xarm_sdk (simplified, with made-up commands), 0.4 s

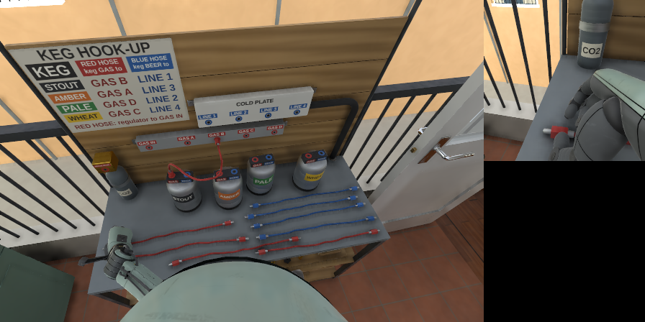R 466 490 21, 2 56 -83, 100 -3 0, 14, tips 22 33 129, 23 80 130, 8 52 90, -14 48 79. Base. Camera 106 -6 953, 63 -5 -78, -9 -100 0
arm.set_servo_cartesian([466.4, 489.7, 20.7, -179.8, -33.9, 88.0])
arm.set_gripper_position(100)
arm.move_thumb(22.5, 33.3, 128.9)
arm.move_index(23.0, 80.0, 130.5)
arm.move_middle(7.5, 52.1, 89.7)
arm.move_ring(-13.6, 48.4, 79.4)
base.move(0.0, 0.0, 0.0)

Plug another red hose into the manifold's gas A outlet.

arm.set_servo_cartesian([466.2, 495.9, -3.3, -179.8, -33.9, 87.5])
arm.set_gripper_position(102)
arm.move_thumb(22.6, 33.3, 128.9)
arm.move_index(22.9, 79.9, 130.5)
arm.move_middle(7.2, 52.1, 90.4)
arm.move_ring(-13.6, 48.4, 79.5)
base.move(-0.1, 0.0, 0.0)
